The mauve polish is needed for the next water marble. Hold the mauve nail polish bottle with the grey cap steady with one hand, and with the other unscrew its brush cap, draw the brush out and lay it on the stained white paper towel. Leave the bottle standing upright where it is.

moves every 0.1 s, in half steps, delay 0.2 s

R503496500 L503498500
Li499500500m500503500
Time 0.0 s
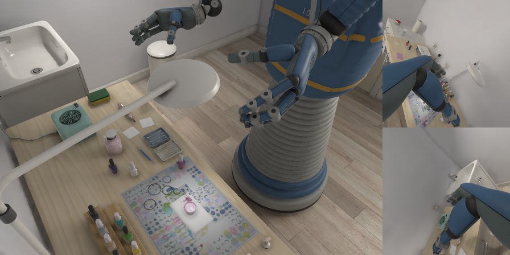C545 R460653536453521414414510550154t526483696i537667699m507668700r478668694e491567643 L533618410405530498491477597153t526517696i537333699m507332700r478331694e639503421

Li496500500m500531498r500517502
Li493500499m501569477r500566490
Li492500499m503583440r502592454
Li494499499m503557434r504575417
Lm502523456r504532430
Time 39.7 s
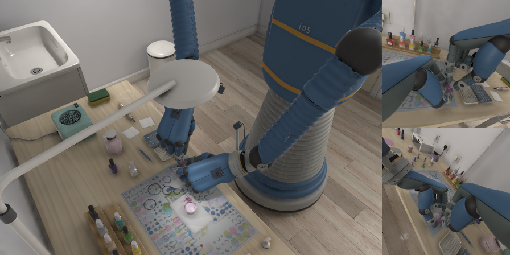C545 R490711426499600501466501406000t526557698i530592700m511572601r482569590e498581548 L492725424450564559577500564011t526452697i529403700m511428601r481431590e601590406

R500496503498478499500
R502494501498490499500
Rt503512497
R503496502
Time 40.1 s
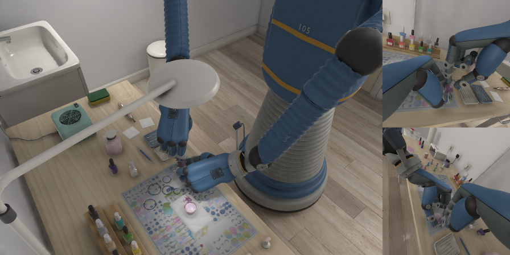C545 R490711426499600500485500401000t526557698i530592700m511572601r482569590e496584551 L491725424450564559577500564011t526452697i529403700m511428601r481431590e601590406

hold
Rt502508498i501492498
Rt500502499i500498499
Rt500499500i500501500
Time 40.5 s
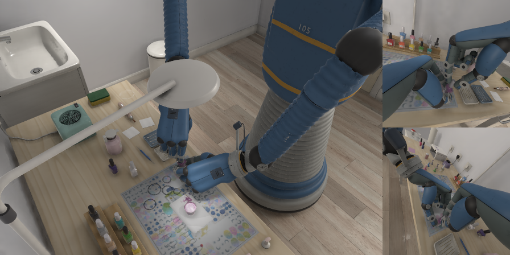C545 R490711426500600500485500401000t526557698i530592700m511572601r482569590e495585552 L492725424450564559577500564011t526452697i529403700m511428601r481431590e601590406

Rt500498500i500502500
Rt500497500i500503500
Rt500496500i499505500m500500501r500500501
Rt500496500i499505500m500500503r500498507 Lt503488497
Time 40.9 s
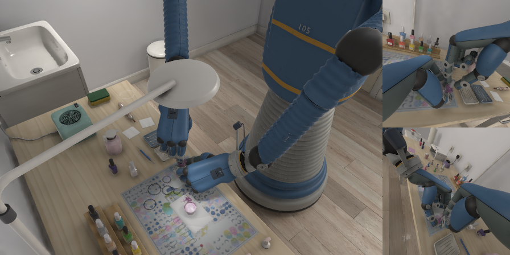C545 R490711426500600500485500401002t526555698i530594701m511572601r482569590e495585552 L492725424450564559577500564011t526452697i529403700m511428601r481431590e601590406

Rt500498500m500498511r500496510
Rt501500500m500499507r500496511
Rm500499511r500499508
Rm499500509r500500505
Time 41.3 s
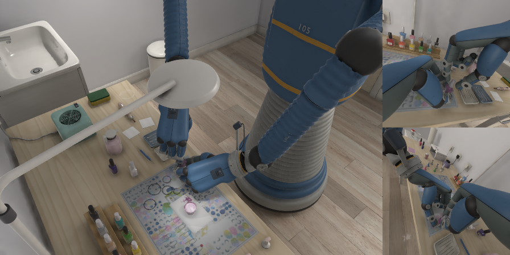C545 R490711426500600500485500401008t526551698i529599701m511570609r482565599e495585552 L492725424450564559577500564011t527452697i529403700m511428601r481431590e601590406

Rr500501503
R502498504500502500500m500500503r500500502
R502498504499510494500
R499498504497520488500m500500501
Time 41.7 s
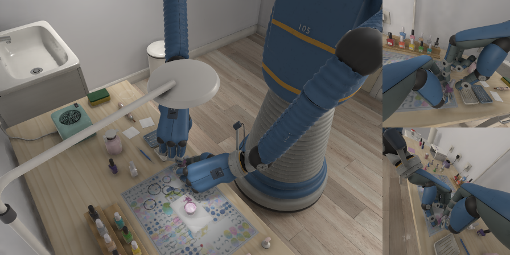C545 R490711426500600500485500401007t526551698i529599701m510570619r482565606e495585552 L492725424450564559577500564011t527452697i529403700m511428601r481431590e601590406

R498496506494528481500
R497496508493532480500
R497498510492536477500e498506503
R498500509491536478500e500502500
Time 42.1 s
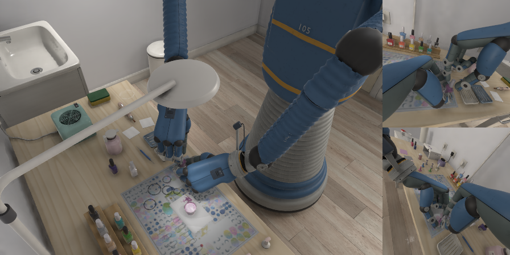C545 R490711426508600498473500404007t527551698i529599701m511570620r482564606e495585552 L492725424450564559577500564011t527452697i529403700m511428601r481431590e601590406

R500500510491536478500
R500500510490536480500
R499500512487536480500
R500502513487536480500
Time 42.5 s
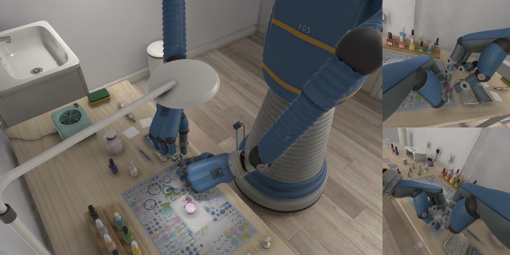C545 R489711426520597489453500412007t527551698i529599701m511570620r482564606e495583553 L492725424450564559577500564011t527452697i529403700m511428601r481431590e601590406

R500502513484536481500
R503504512484536481500
R503504512483536483500
R504504511480536483500
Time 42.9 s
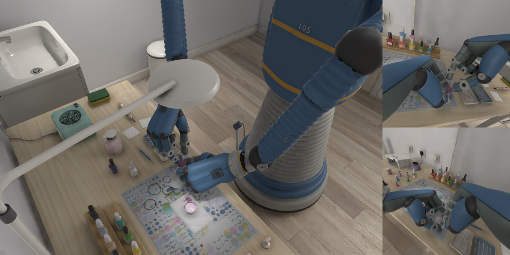C545 R489711427527593476435500424007t527551698i529599701m511570620r482564606e490589561 L491725424450564559577500564011t527452697i529403700m511428601r481431590e601590406

R506504512480536483500
R506506512479536485500
R504506511479534485500
R507506510478534486500
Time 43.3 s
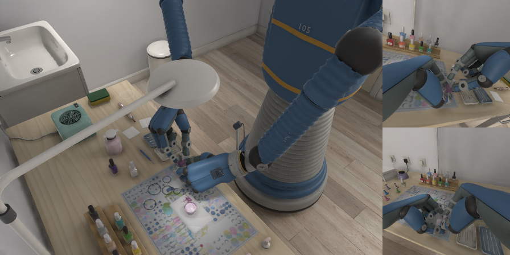C545 R489711428529587460419499441007t527552698i529599701m511570620r482564606e486605573 L492725424450564559577500564011t527452697i529403700m511428601r481431590e601590406

R507504508478532489500e509594532
R507504508482528491500e511582526
Re510556510
R506502502
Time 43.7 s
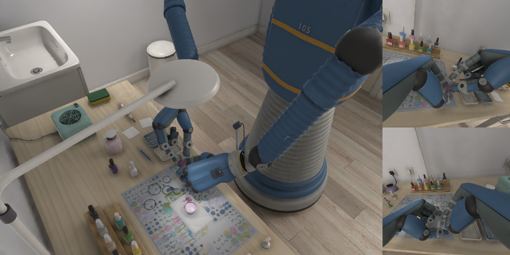C545 R489711428524579444409499459007t527552698i529599701m511570620r482564606e485620582 L491725424450564559577500564011t527452697i529403700m511428601r481431590e601590406

hold
hold
hold
hold
hold
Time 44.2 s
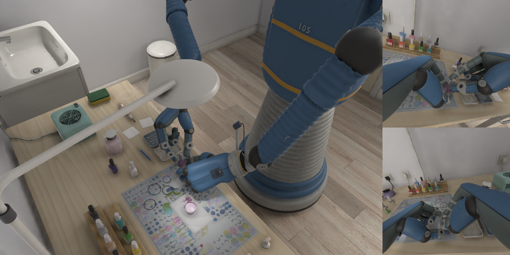C545 R489712428523577440407500464007t527552698i529599701m511570620r482564606e486627584 L491725424450564559577500564011t527452697i529403700m511428601r481431590e601590406

hold
R503498500
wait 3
Rt500501500i500497500
R503496502t500505500i501493500
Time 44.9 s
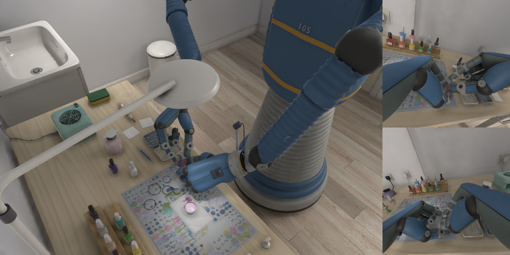C545 R489712428523577441407500463007t527552698i529599701m511570620r482564606e486627584 L491725424450564559577500564011t527452697i529403700m511428601r481431590e601590406

Rt500505500i501493500
Rt500505500i501492500
R502496501t500500499i500497499
Rt500504498i501493497m500500499r500500499
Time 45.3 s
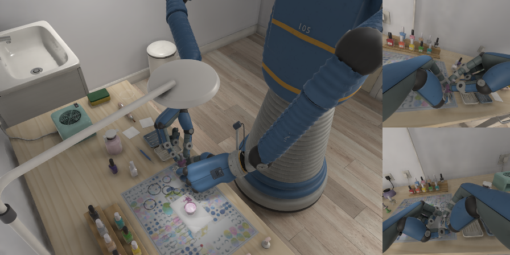C545 R490712428523577441407500463000t527555698i530593701m511570620r482564606e486627584 L491725424450564559577500564011t527452697i529403700m511428601r481431590e601590406

Rt501510497i502490496m500499495r500500495
Rt501513497i502488496
Rm500499495r500500495
Rt501511497m500500495r500500495
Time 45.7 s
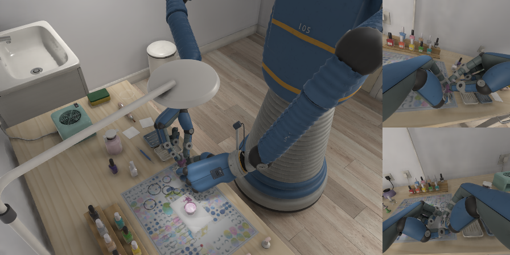C545 R489712428523577441407500463000t527556698i530591700m511570618r482565604e486627584 L491725424450564559577500564011t527452697i529403699m511428601r481431590e601590406

Rm500500495r500501495
Rm500500495r500501496
Rm500500495r500501496
R502496501500494500500m500500495r500501496
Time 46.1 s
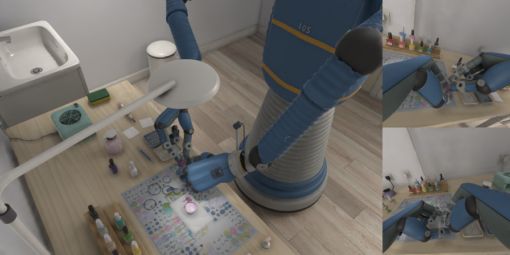C545 R490712428523577441407500463000t527557698i530591700m511569610r482565597e486627584 L491725424450564559577500564011t527452697i529403699m511428601r481431590e601590406

R500496500500482500500m500500495r500501496
R496496499500468500500
R494496498500458500500m500502497r500502498
R494496498500454500500
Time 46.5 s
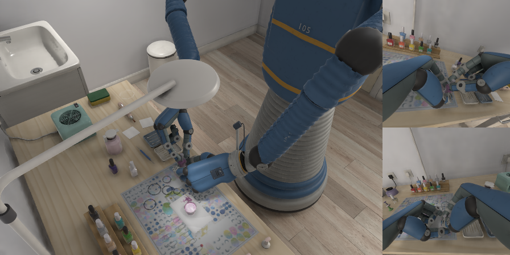C545 R490712428527577442409500458000t527557698i530591700m511569604r482567592e486626584 L492725424450564559577500564011t527452697i529403699m511428601r481431590e601590406

R494494498500452500500
R495494496500452500500
R492494497499454502500
R491492496500456503500
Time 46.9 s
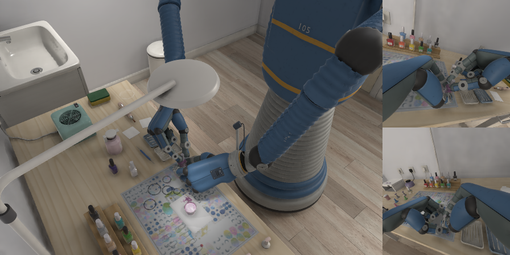C545 R490712427543576452425500434000t527557698i530591700m511571602r482568590e484614581 L492725424450564559577500564011t527452697i529403699m511428601r481431590e601591406

R491492496500456503500
R493492492503454502500
R496494492503454502500
R499494492505454504500
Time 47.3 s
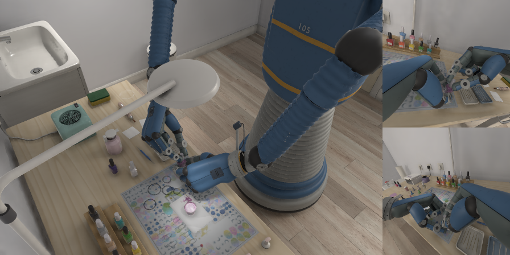C545 R489712427555575464446499416000t527557698i530591700m511571602r482568590e489596564 L491725424450564559577500564011t527452697i529403699m511428601r481431590e601591406

R500494493503454502500
R502496494503456502500
R504498495502462501500
R507496498502470501500
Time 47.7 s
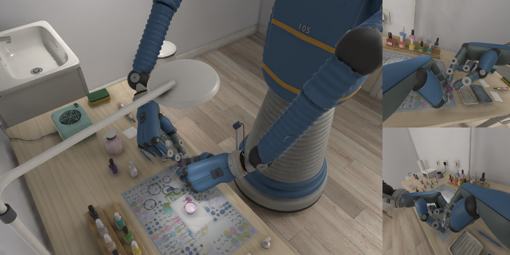C545 R488711426562576482473499404000t527557698i530591700m511571602r482568590e497597547 L491725424450564559577500564011t528452697i529403700m511428601r481431590e601590406

R509492502500482500500
R508490503
R505490506
hold
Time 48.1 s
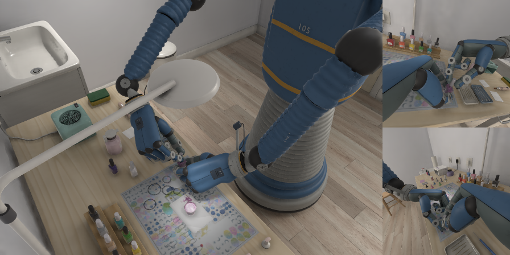C545 R489711426564576494490500400000t527557698i530591700m511571602r482568590e503610537 L492725423450564559577500564011t528452697i529403700m511428601r481431590e601590406

hold
hold
hold
hold
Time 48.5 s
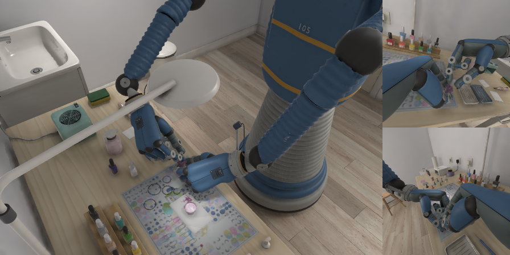C545 R489710426564576494490500400000t527557698i530591700m511571602r482568590e503609537 L492725424450564559577500564011t528452697i529403700m511428601r481431590e601590406

hold
R502496507
hold
hold
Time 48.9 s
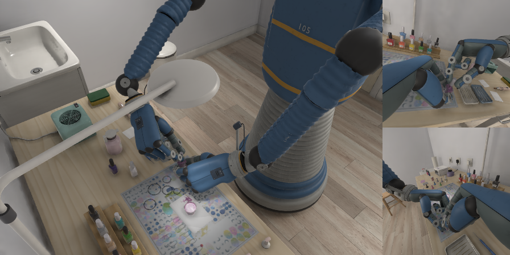C545 R489710426564576494490500400000t527557698i530591700m511571602r482568590e503609537 L492725424450564559577500564011t528452697i529403700m511428601r481431590e601590406

hold
hold
hold
hold
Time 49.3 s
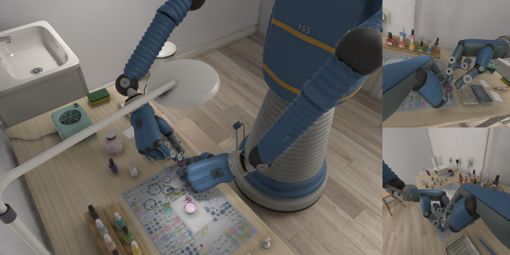C545 R488710426564576494490500400000t527557698i530591700m511571602r482568590e503609537 L491725424450564559577500564011t528452697i529403700m511428601r481431590e601590406

R504484505
R504472505
R502456504
R502446504
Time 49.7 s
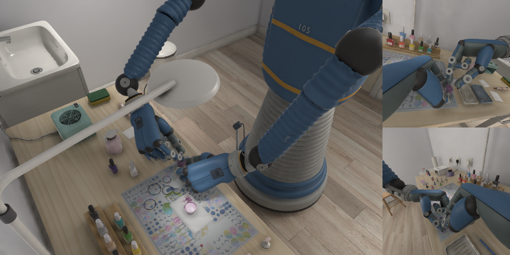C545 R489710426564576494490500400000t527557698i530591700m511571602r482568590e503609537 L491725424450564559577500564011t528452697i529403700m511428601r481431590e601590406

R502442504
R502444504
R502460504
hold
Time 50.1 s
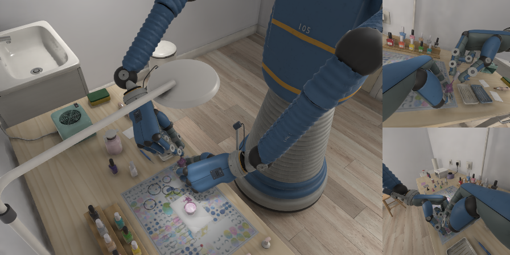C545 R488701426564576493490500401000t527557698i530591700m511571602r482568590e502601539 L492725424450564559577500564011t528452697i529403700m511428601r481431590e601590406

hold
R504496505500500500500
hold
hold
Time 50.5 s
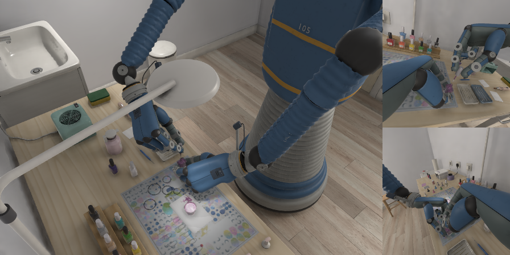C545 R488698426564577494490500401000t527557698i530591700m511571602r482568590e501597539 L492725424450564559577500564011t528452697i529403700m511428601r481431590e601590406

Lt500487497
hold
hold
hold
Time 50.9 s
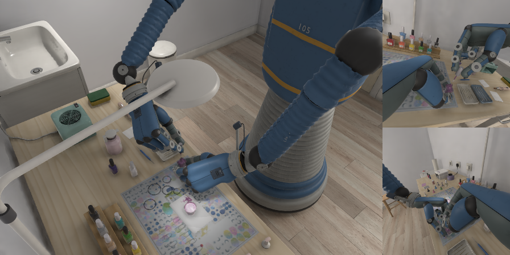C545 R488698426564577493490500401000t527557698i530591700m511571602r482568590e501597539 L492725424450564559577500564011t527452697i529403700m511428601r481431590e601590406

hold
hold
hold
hold
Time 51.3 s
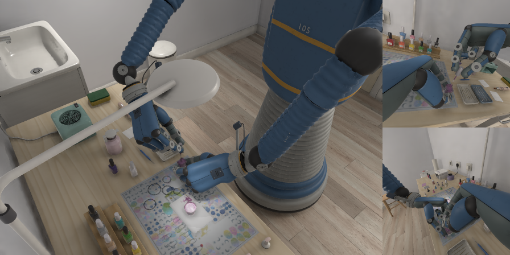C545 R488698426564577494490500401000t527557698i530591700m511571602r482568590e501597539 L491725424450564559577500564011t526452697i529403700m511428601r481431590e601590406

hold
hold
hold
hold
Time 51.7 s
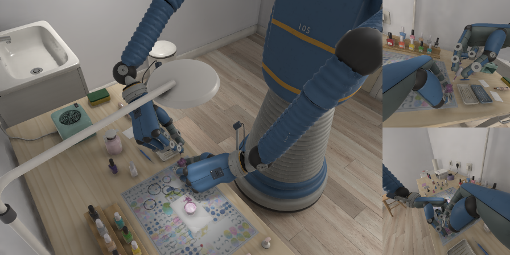C545 R488698426564577494490500401000t527557698i530591700m511571602r482568590e501597539 L492725424450564559577500564011t526452697i529403700m511428601r481431590e601590406

hold
hold
Rt503511497m500501499
hold
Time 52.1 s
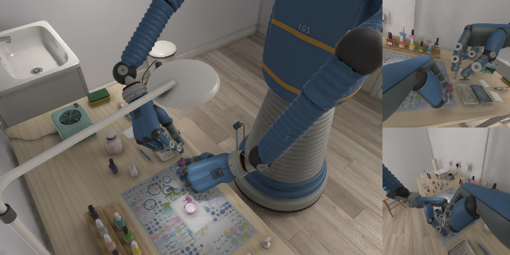C545 R488698426564577494490500401000t527557698i530591700m511571602r482568590e501597539 L492725424450564559577500564011t526452697i529403700m511428601r481431590e601590406

hold
hold
hold
hold
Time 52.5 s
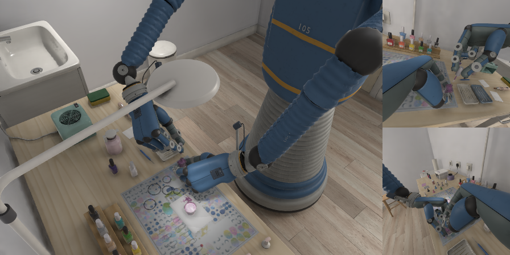C545 R488698426564577494490500401000t527557698i530591700m511572601r482568590e501597539 L492725424450564559577500564011t526452697i529403700m511428601r481431590e601590406

hold
Lt503487497
hold
hold
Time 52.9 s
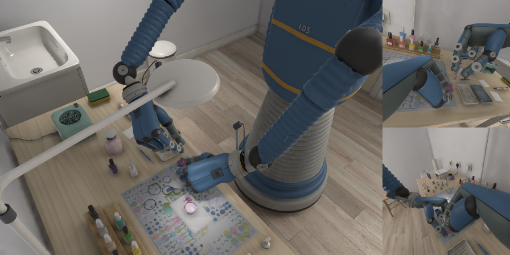C545 R488698426564577494490500401000t528557698i530591700m511572601r482568590e501597539 L492725424450564559577500564011t527452697i529403700m511428601r481431590e601590406

hold
hold
hold
hold
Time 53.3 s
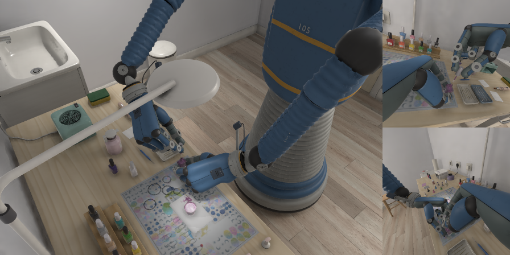C545 R488698426564577494490500401000t528557698i530591700m511572601r482568590e501597539 L492725424450564559577500564011t527452697i529403700m511428601r481431590e601590406

hold
hold
Rt501511497
hold
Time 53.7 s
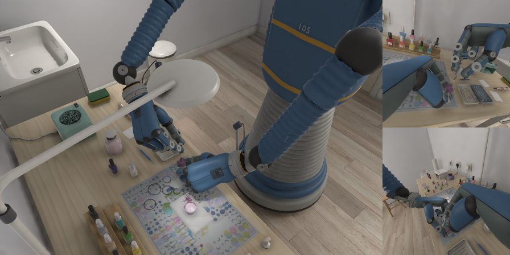C545 R488698426564577494490500401000t528557698i530591700m511572601r482568590e501597539 L492725424450564559577500564011t527452697i529403700m511428601r481431590e601590406

hold
hold
hold
hold
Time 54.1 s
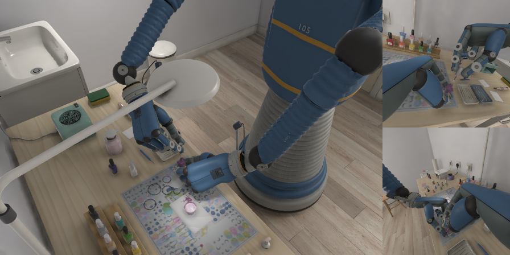C545 R488698426564577494490500401000t527557698i530591700m511572601r482568590e501597539 L492725424450564559577500564011t527452697i529403700m511428601r481431590e601590406

hold
hold
Lt501493499i501507499
R502494504 Lt500499500i500501500
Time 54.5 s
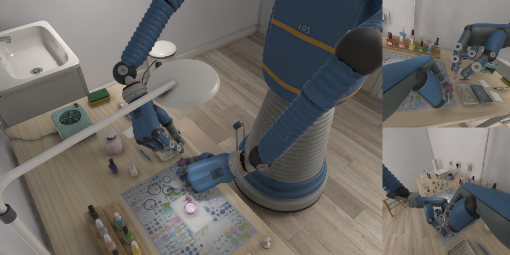C545 R488698426564577494490500401000t527557698i530591700m511572601r482568590e501597539 L492725424450564559577500564011t527452697i529403700m511428601r481431590e601590406

R502488504 Lt500502500i500499500
R502482504 Lt500503499i500498499
R502476504 Lt500503499i499497499
R502472504 Lt500507500i499490500m500500503r500501503
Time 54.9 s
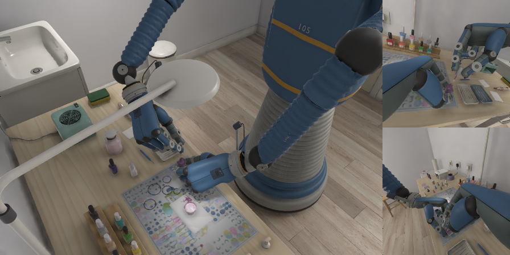C545 R488697426564577494490500401000t527557698i530591700m511572601r482568590e501597539 L491725424450564559577500564014t527454697i529401700m511428601r481431590e601590406

R502470504499498502500 Lt500508501i499489500m500501508r500502508
R505470504499498504500 Lt500504501m500504509r500502508
R505470504497496510500 L506492499m499501510r500501509
R506468502497494518500 L509488494m499499506r500502508
